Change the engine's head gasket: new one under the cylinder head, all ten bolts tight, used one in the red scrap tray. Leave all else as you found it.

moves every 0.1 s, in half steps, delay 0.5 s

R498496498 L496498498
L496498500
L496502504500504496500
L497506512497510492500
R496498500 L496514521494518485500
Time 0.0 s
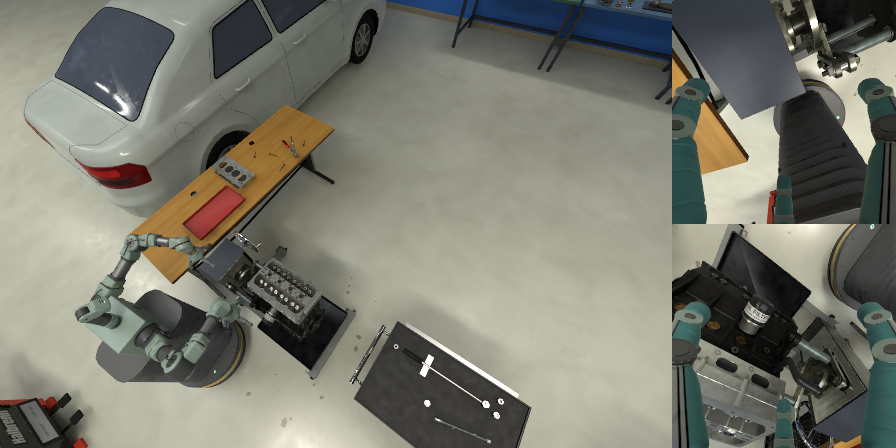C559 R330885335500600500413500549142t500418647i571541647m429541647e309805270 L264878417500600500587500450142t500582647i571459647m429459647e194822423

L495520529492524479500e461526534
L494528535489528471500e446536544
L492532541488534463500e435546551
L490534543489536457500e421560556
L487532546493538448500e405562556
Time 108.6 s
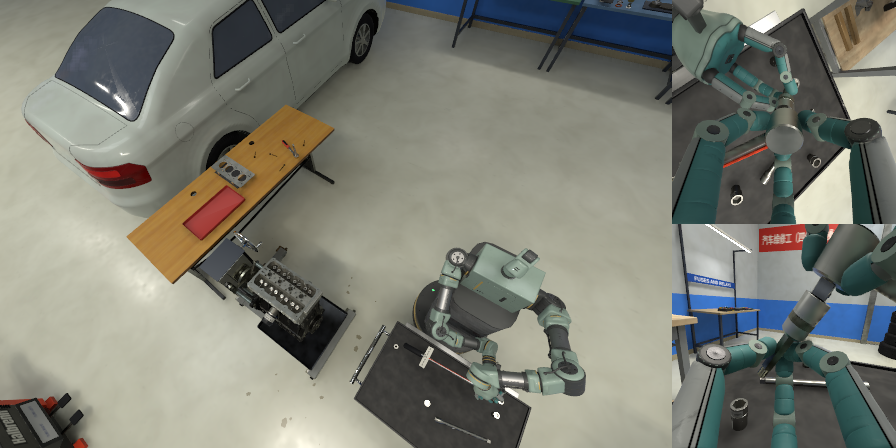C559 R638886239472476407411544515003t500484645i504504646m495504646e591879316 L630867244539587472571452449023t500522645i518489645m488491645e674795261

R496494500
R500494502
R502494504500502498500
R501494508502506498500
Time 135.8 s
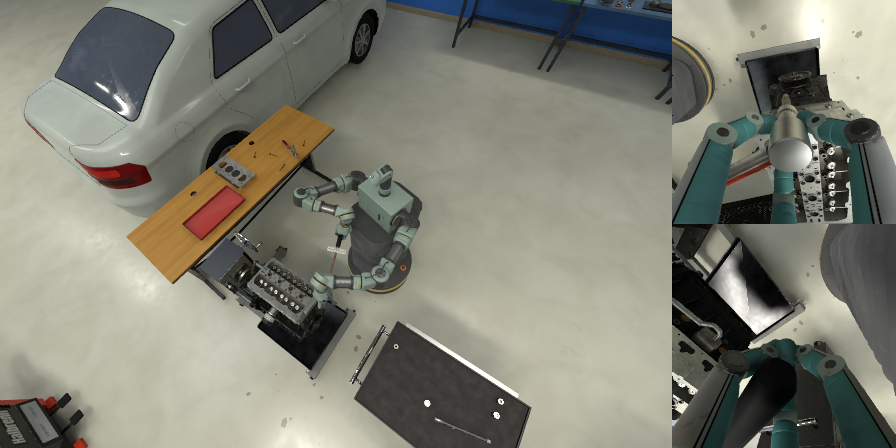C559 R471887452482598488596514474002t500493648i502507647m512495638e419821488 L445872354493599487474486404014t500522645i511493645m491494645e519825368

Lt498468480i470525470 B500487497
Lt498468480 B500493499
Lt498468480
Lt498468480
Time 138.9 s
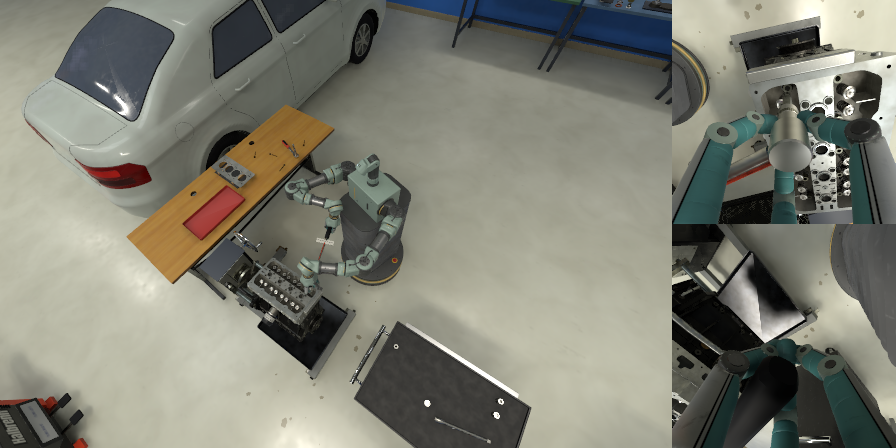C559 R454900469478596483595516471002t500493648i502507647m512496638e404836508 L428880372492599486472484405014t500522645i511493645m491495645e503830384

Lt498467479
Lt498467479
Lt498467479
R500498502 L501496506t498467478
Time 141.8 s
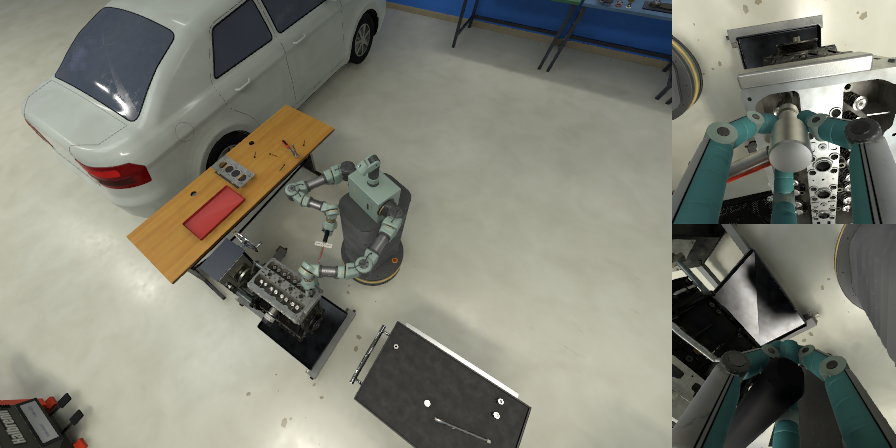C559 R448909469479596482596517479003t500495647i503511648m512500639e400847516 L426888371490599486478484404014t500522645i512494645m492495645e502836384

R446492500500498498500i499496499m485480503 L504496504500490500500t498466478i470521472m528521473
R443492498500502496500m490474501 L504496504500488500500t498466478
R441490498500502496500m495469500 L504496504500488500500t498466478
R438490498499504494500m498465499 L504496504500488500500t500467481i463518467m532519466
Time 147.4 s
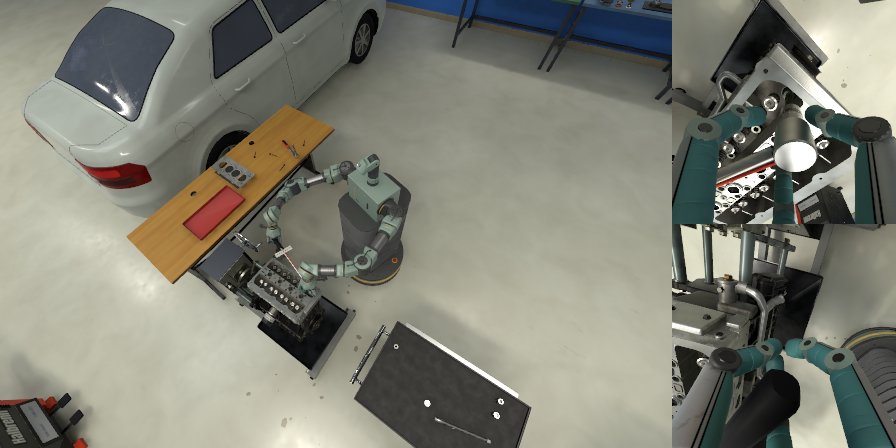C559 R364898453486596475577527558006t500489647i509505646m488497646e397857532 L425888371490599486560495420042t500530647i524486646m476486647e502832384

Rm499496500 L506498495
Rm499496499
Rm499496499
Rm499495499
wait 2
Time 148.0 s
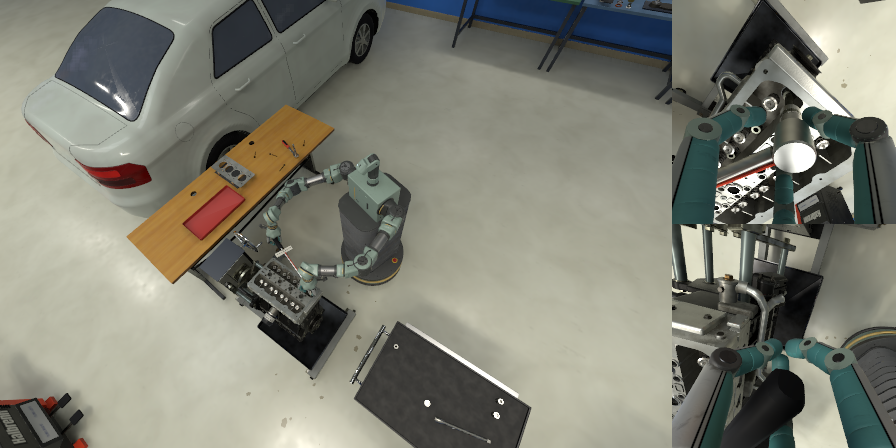C559 R364898453486596475577526558005t500490647i509505646m489503647e397857532 L425888371490599486560495420041t500529646i524486646m476486646e502832384

L502498498t500496500i496502500m504502500
hold
Lt500496500i496502500m504502500
Rm499493499 L502496500t500496500i496503500m504502500
Lt500496500i496503500m504502500
L502496500t500501500i496503500m504502500
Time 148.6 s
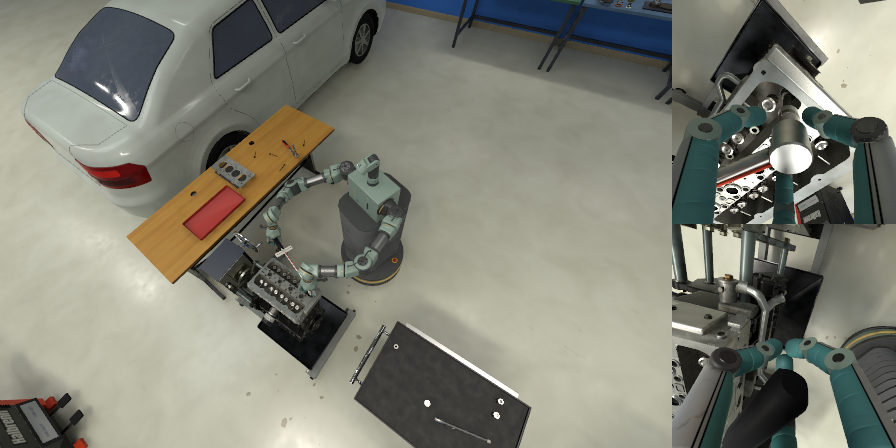C559 R364898453486596475577526558005t500490647i509505646m491506647e397857531 L426888370490599486560495420040t500528646i524486646m476486646e502832384

Rm498492499 Lt500501500i496502500m504503500
Li496502500m504503500
R504492496 Li496502500m504503500
Li496502500m504502500
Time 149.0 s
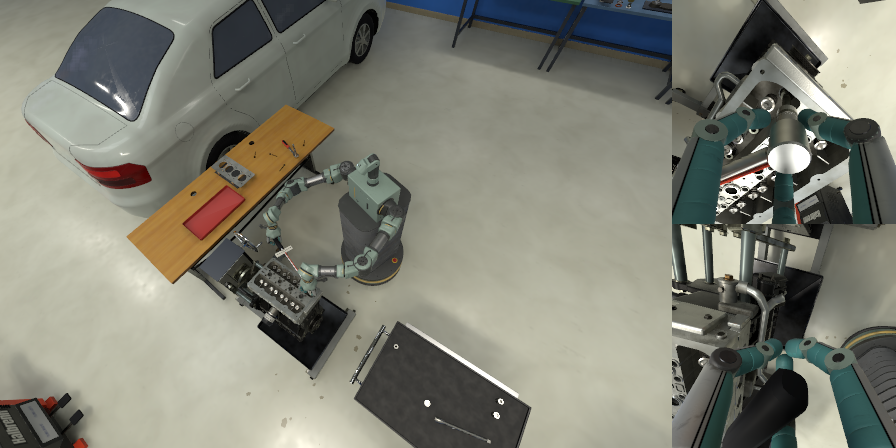C559 R364898453486596475577526558005t500490647i509505646m491506647e397857531 L425888370491599486560495420030t500523647i519489647m481489647e502832384

Li499500500m505502500
Lm505502500
Lm505503500
Lt500487495i483510491m514509491
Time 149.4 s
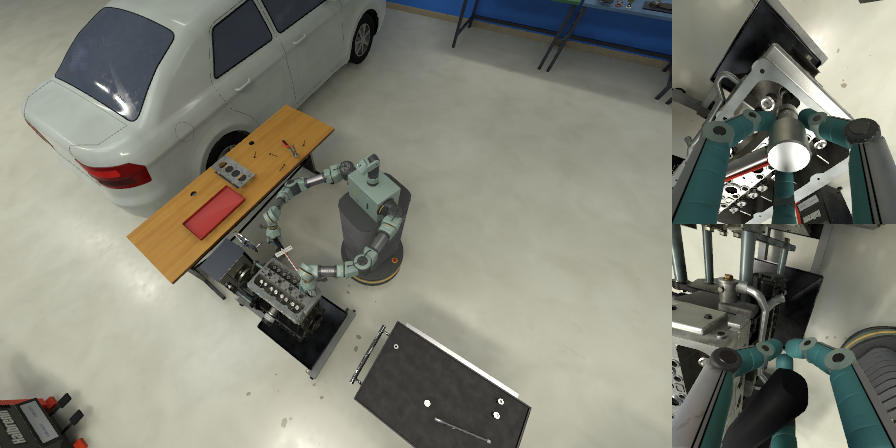C559 R364898453486596475577526558004t500490647i509505646m491506647e397857531 L425888370490599486560495420022t500524647i515492647m486492647e502832384

Lt500475487i470518477m527516477
Rm497492499 Lt500475487i470518477m528517476
R504490496 Lm526516477
R504486498 L504492500
R504482498 L506486501
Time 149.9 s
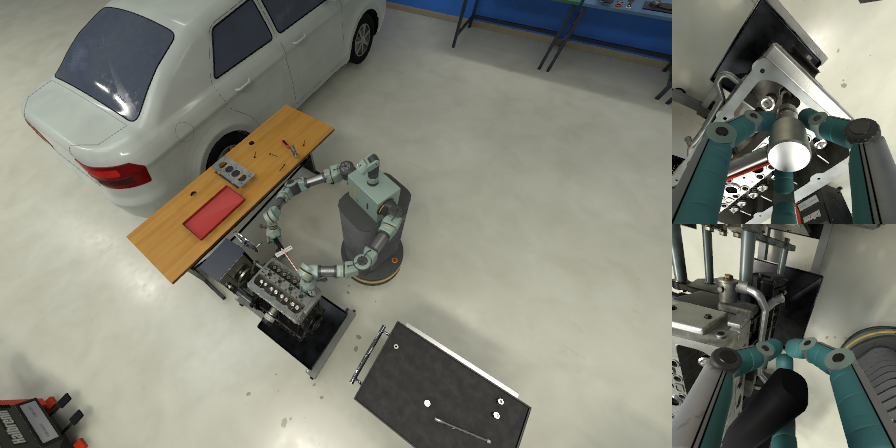C559 R364898453486596475577526558004t500490647i509505646m492506647e397857531 L425888370490599486560495420020t500524647i514491647m490493648e502832384

R504476498 L506478501
R506468499 L506472503500500500500t500474486i469520474m528519474
R508466501 L506468503t500471483i466521469m531520469
R521472510500508498500m497491499 L506472503500504498500t500468480i463523464m534522464
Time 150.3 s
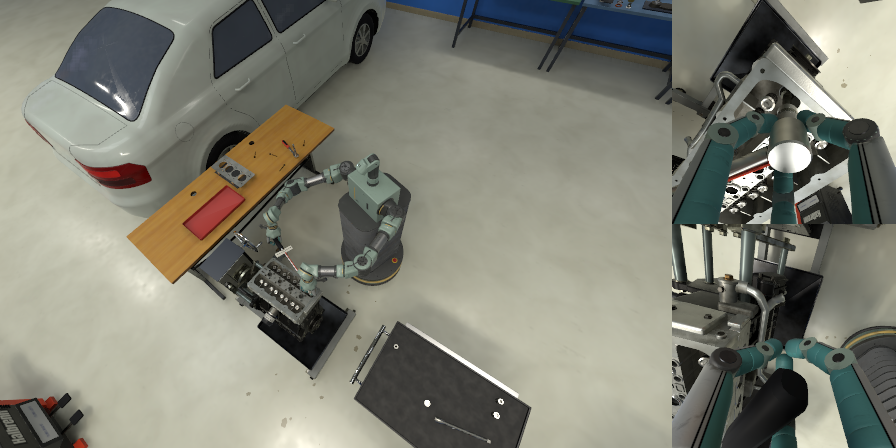C559 R364898453486596475577526558004t500490647i509505646m491505646e397857531 L425888370490599486560495420015t500522646i512492646m492494646e502832384

R535486523500512498500m500495499 L506478503498510498500i464523465
R550494535500516496500 L505486506498516498500
R558502540498518496500t500504498m500496499 L503490508498518498500
R571506543498522496500m501497499 L503494506498520498500
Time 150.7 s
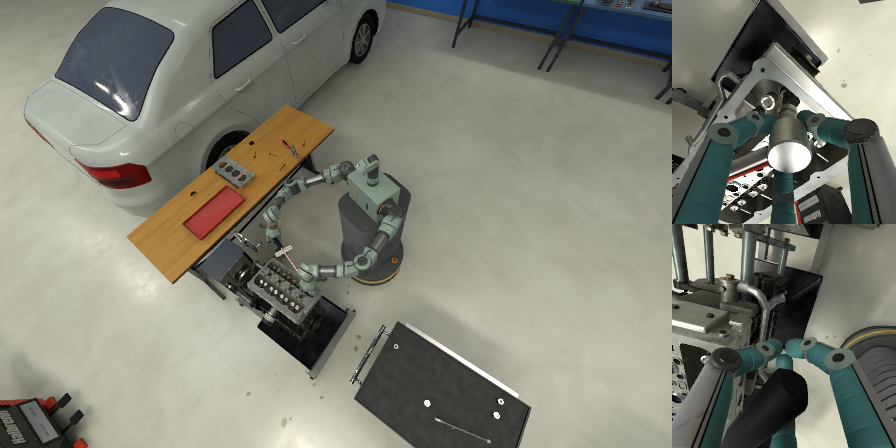C559 R364896453486596475577526558005t500490647i509505646m491506647e397856532 L425887370491599487560495420015t500522646i512492646m492494646e502831384

R579508544498526496500 L503496506498524496500e489502507
R591508543497528494500t500504498m501498499 L504494504498528496500
R601510544497530494500t500504498m501498499 L504494504498530496500
R615512542497532494500t500505498m501498499 L504494504498532496500
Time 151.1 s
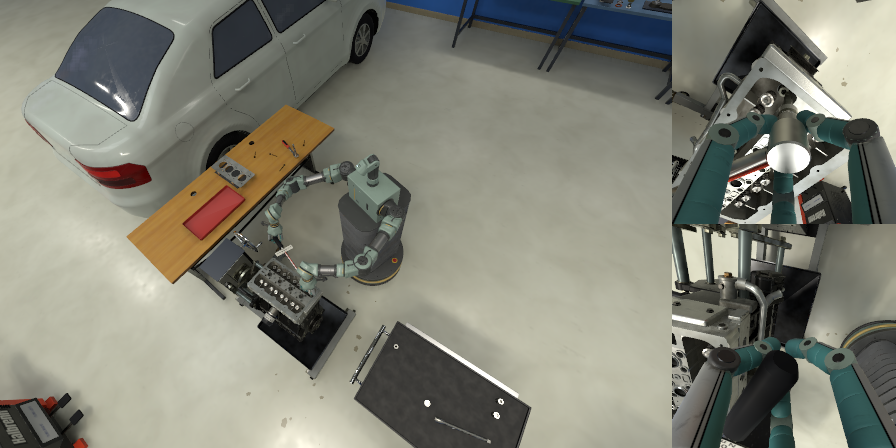C559 R370894456485596476581525553007t500487648i509505646m489502647e396854538 L426883370491599486555493417014t500522645i511492646m492494646e502829384

R623512539497536494500 L504496504498534496500i465524465
R630512533495536492500m501498499e498490504 L504494504496536496500
R632512528495538492500m501497500e499492486 L504494504495538494500
R635512520495536492500m501497500 L504494504495538494500
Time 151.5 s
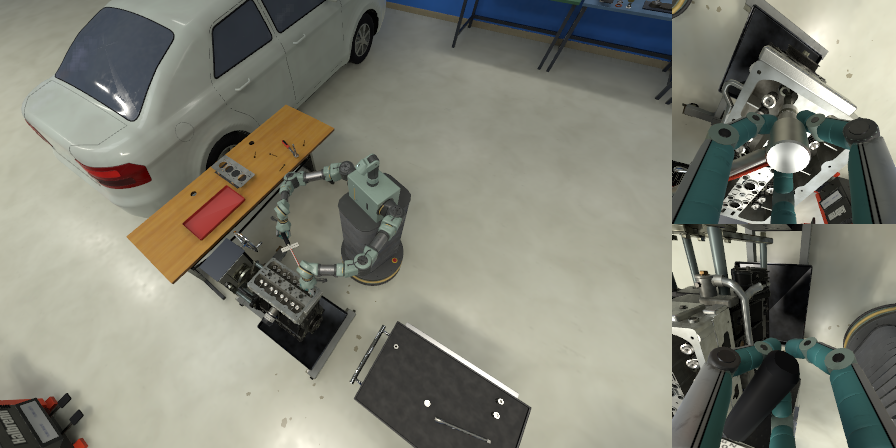C559 R383896463484596477589525539005t500489647i509505646m490503647e396854547 L426883371491599486542491410014t500522645i511492646m492494646e502829385

R636510514497538494500 L504494504497536494500
R637510506497536494500 L504494502498536496500
R637508498497536494500 L504496502498536496500
R636506490497536494500m502496498 L506496501495536494500
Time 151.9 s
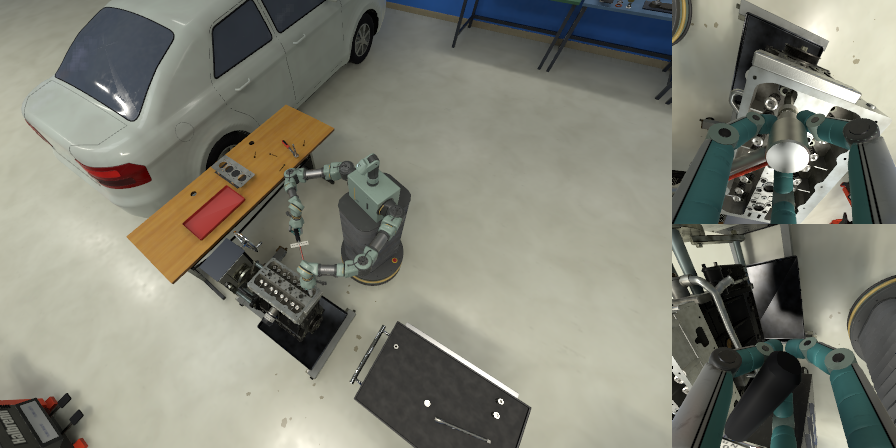C559 R401899469482596478595523522004t500490646i509505646m491505646e396853550 L426883371491599486525489404014t500522645i511492646m492494646e502830384

R631506486497536494500 L504494504495534494500
R607502485497530494500e532472380 L505494506498528496500
R579500488498524496500t500502499 L503494506500522498500
R553498490498516496500 L504494504500516498500
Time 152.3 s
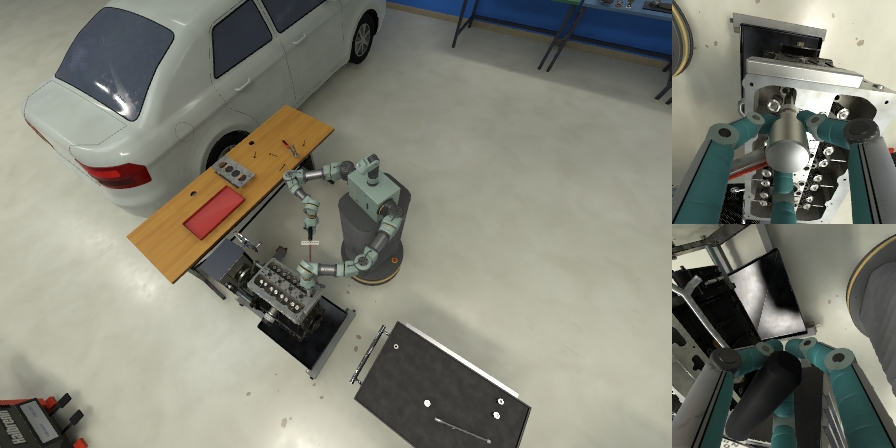C559 R424902472481596479598520500005t500490646i509505646m491505647e395849542 L426883371491599486503486401014t500522645i511492646m492494646e502832384

R538498496498512498500 L503494506498512498500i465525465m533523465
R524498499
L502494504
hold
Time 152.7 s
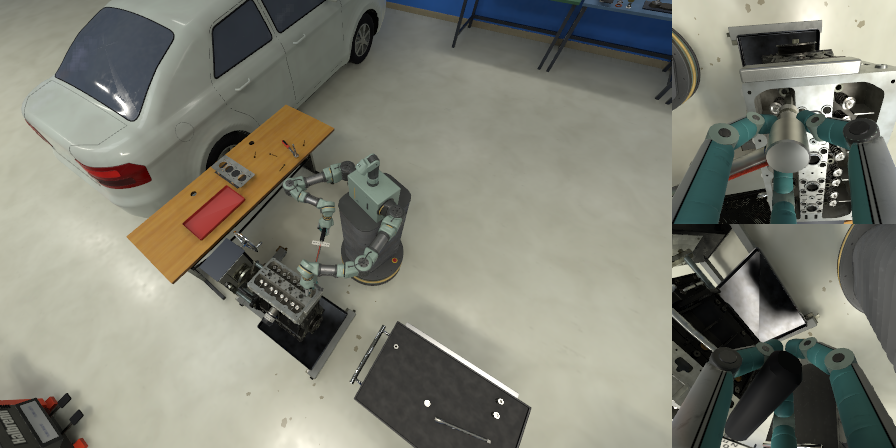C559 R447904470480596482596516478004t500490646i509505646m491505647e401841515 L426883371491599486480484403014t500522645i511492646m492494646e502833384

hold
hold
R505484506504500498500 L504494504504500498500
R509474509506500495500 L507496505506500495500
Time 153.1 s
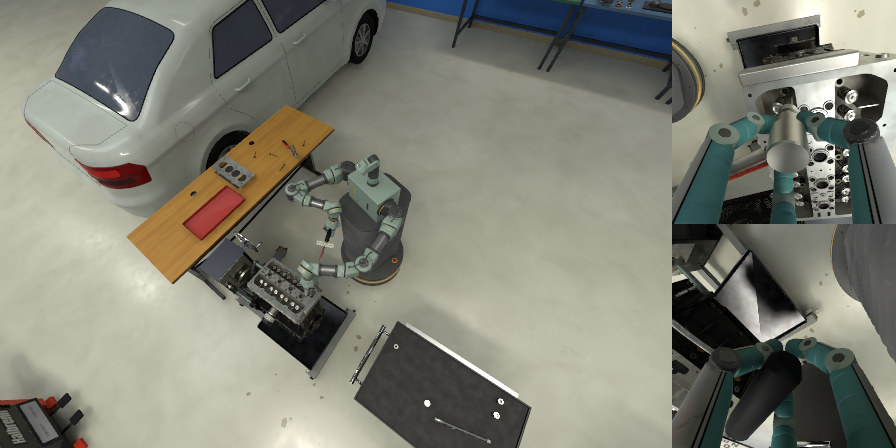C559 R453904468479596482595515472004t500490646i509505646m491505647e403839509 L426884371491598486474484405014t500522645i511493646m492494646e502833384

R509474509 L507496505506500495500
L505494506
Rm500497498
hold
Rm500497499
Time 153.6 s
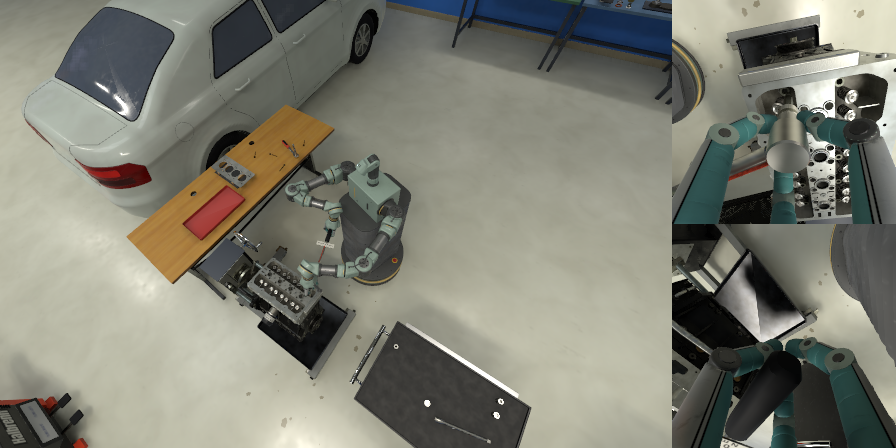C559 R454904469480597483595515472004t500490646i509505646m491505647e403838509 L426884371491599486474485405014t500522645i511493646m492494646e502834384

hold
R502498502 L502498502
R502502502t500502500 L502502502
R500506500 L502506502
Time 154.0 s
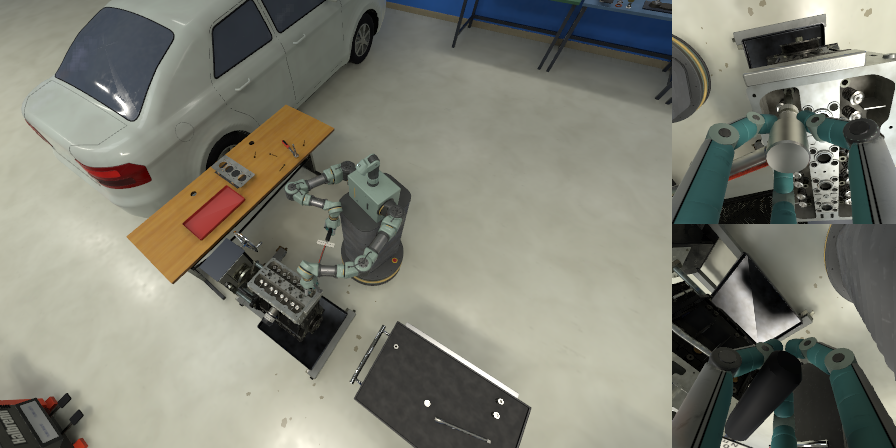C559 R454902469482597485595514473004t500490646i509505646m491505646e404836509 L427884372493599488474487404014t500522645i511493646m492494646e502833384

R500508500 L500506502
R500506502m501496500 L500504502i466526465
R502504502t500503498 L500504502
R502504502 L502502502
R500506502 L502504502
R500508502 L502506502
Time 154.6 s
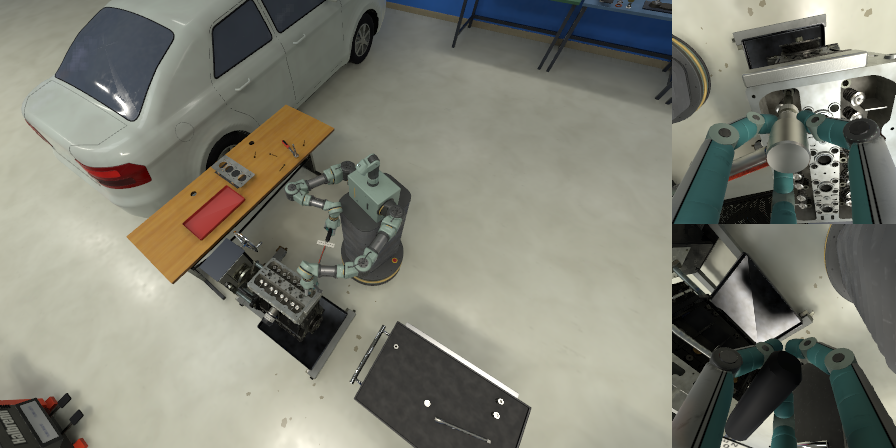C559 R454903469482597485595514473005t500490647i509505646m491505646e403838509 L427885371493599488474487404014t500522645i511493646m492494646e501834384

R500508502 L502506502
L502500502
hold
R502496502m501496498 L502494502
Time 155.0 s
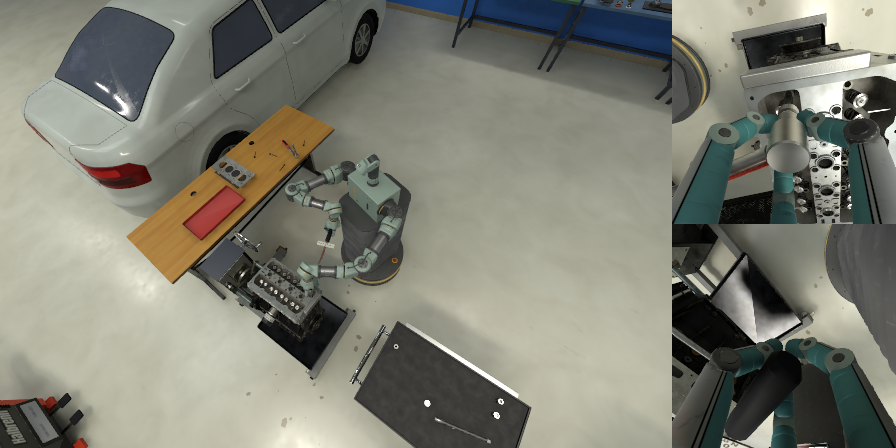C559 R454905469482597485595514473005t500490647i509505646m491505647e403839509 L427887371493599488474487404014t500522645i511493646m492494646e501836384

Lm532523466
hold
R498496504
R481494508500496502500 L500494502500494500500
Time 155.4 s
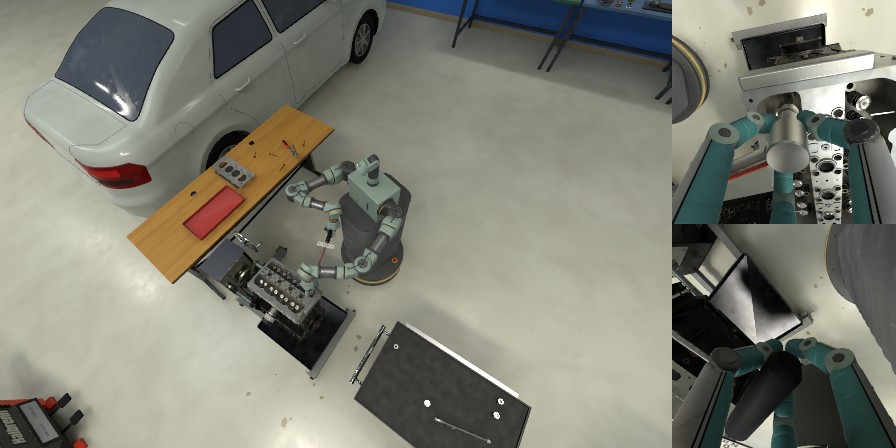C559 R454906469482597485595514473005t500490647i509505646m491505647e403841509 L426888371493599488474487404014t500522645i511493646m492494646e501836384

R461494514502490502500e478522555 L498494502502488500500
R443492516502484504500t500502499 L498494502502484500500
R435492517502484504500 L498494504502482500500
R427492516500484504500t500499500m502491498 L498494502500482500500
R419492514500484504500t500498501m503486497 L500494502500480502500
R409490514500482504500m504479496 L500494500502478502500
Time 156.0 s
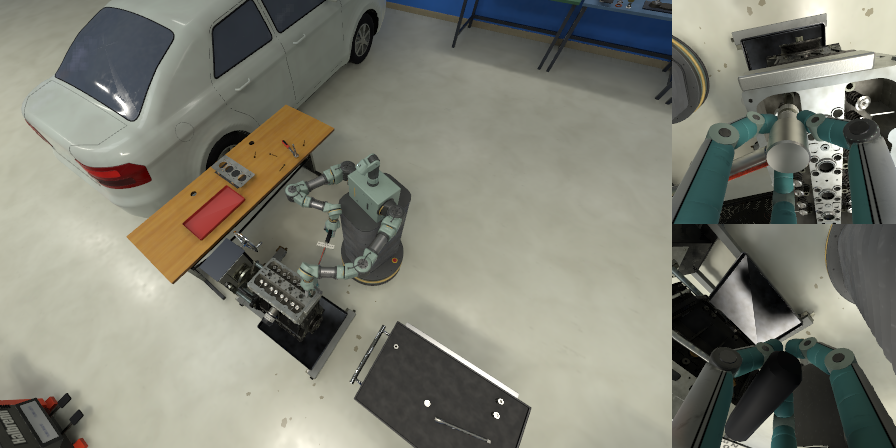C559 R453906469481597485595514473004t500490646i509505646m491505646e403841510 L426888371493599488474487404014t500522645i511493646m492494646e501836384

R401490512500482504500m505475496 L500494500502476504500
R396488509500480504500m506473494 L500494500502474504500
R392486505500480504500m506471493 L502494500502474504500
R388486502500478504500m507472492e496534579 L502494500502472504500
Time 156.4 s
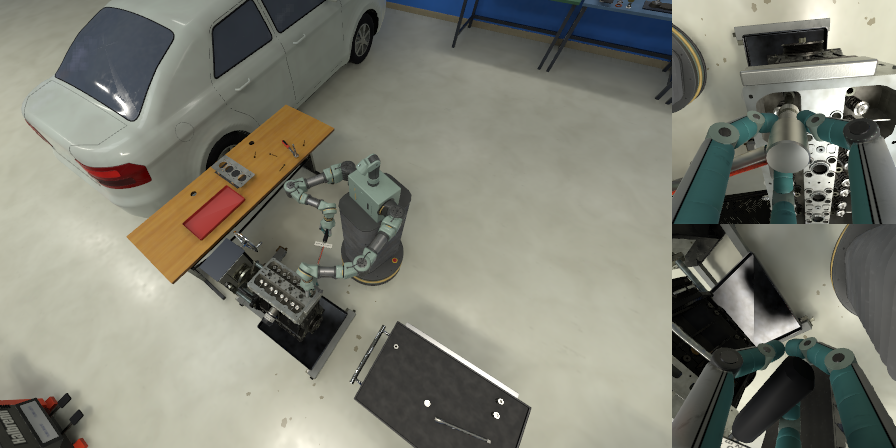C559 R445906471481597485597516484011t500492646i509505646m489519648e399844520 L426888371494599489484488402014t500522645i512494646m492494646e499836386

R383484498500478504500m506474492 L500494500502470504500
R379482493500474504500m506478493 L500494500502470504500m531524466
R376480487500474504500m505479493 L500494500502468504500
R375478481500472504500 L500494500504468504500
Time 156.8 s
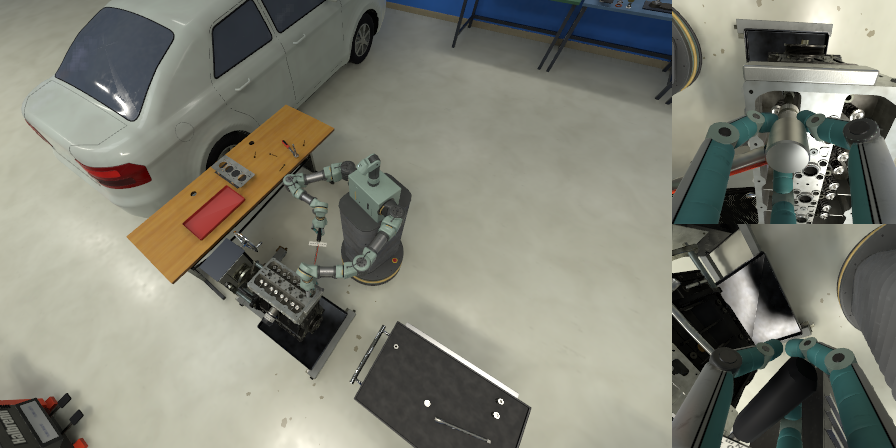C559 R431904473481597484598519497011t500490647i509505646m490518648e396848535 L426888371493599489497489401014t500522645i512494646m492494645e499836386

R377478475500472504500m504484494 L500494500504468504500
R380476470501472506500 L500494500505470506500
R384476466501472506500t500503499m503487495 L500494502503470506500
R389474459501470506500m503489495 L502494502503470506500
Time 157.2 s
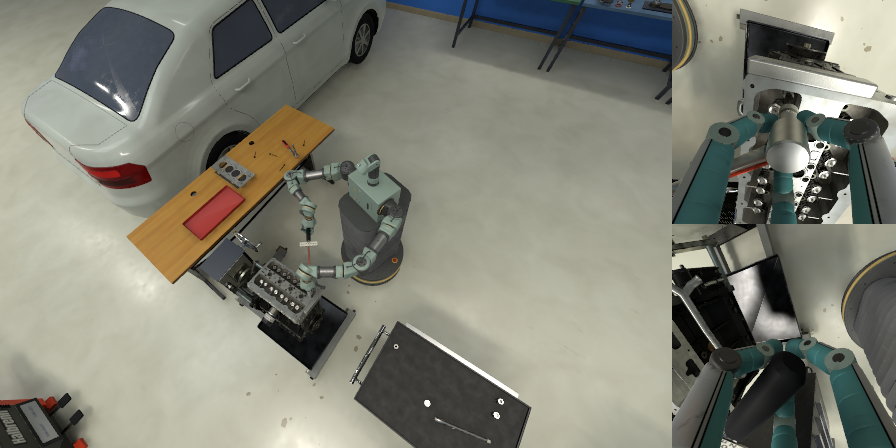C559 R411902472482597482597521516003t500490647i509505646m492504646e396853548 L425888371493599489516490402014t500522645i512493646m492494645e500835386

R391474455501470506500t500505498m502490496 L500494502502470504500t501468481m530524467
R396474451503470506500t500506497 L500494500504470504500
R404474450501472506500t500507497m501491497 L500494500502470504500e491494507
R425476458500478504500m501492497 L502494500502476504500
